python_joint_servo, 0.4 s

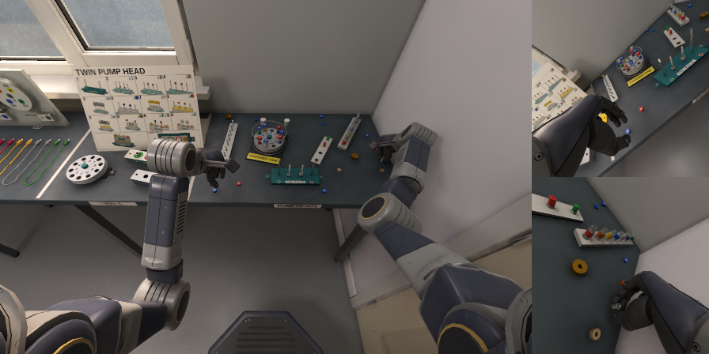R joints 13 56 33 36 -14 -50 -40, 683 -448 17, 0 -21 -98, 100 -1 0, 8, tips 15 34 124, 23 58 126, 6 57 126, -9 41 66, -22 39 60. L joints 0 24 -9 110 3 -96 2, 495 141 129, -1 0 -100, -99 14 1, 20, tips 15 -29 125, 24 -64 126, 7 -64 125, -10 -41 66, -21 -39 60. Torso joints 581. Base. Head 0 52. Camera 109 0 635, 61 0 -79, 0 -100 0
right.servo_j([0.227, 0.976, 0.573, 0.630, -0.245, -0.880, -0.691])
right.gripper.move(0.008)
right.move_thumb(0.015, 0.034, 0.124)
right.move_index(0.023, 0.058, 0.126)
right.move_middle(0.006, 0.057, 0.126)
right.move_ring(-0.009, 0.041, 0.066)
right.move_little(-0.022, 0.039, 0.060)
left.servo_j([0.004, 0.413, -0.156, 1.916, 0.051, -1.684, 0.044])
left.gripper.move(0.020)
left.move_thumb(0.015, -0.029, 0.125)
left.move_index(0.024, -0.064, 0.126)
left.move_middle(0.007, -0.064, 0.125)
left.move_ring(-0.010, -0.041, 0.066)
left.move_little(-0.021, -0.039, 0.060)
torso.move(0.581)
base.move(0.000, 0.000, 0.000)
head.move(0.001, 0.907)

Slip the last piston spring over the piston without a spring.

right.servo_j([0.230, 0.979, 0.572, 0.621, -0.247, -0.877, -0.691])
right.gripper.move(0.000)
right.move_thumb(0.016, 0.039, 0.124)
right.move_index(0.024, 0.054, 0.126)
right.move_middle(0.006, 0.053, 0.125)
right.move_little(-0.021, 0.039, 0.059)
left.move_index(0.024, -0.064, 0.125)
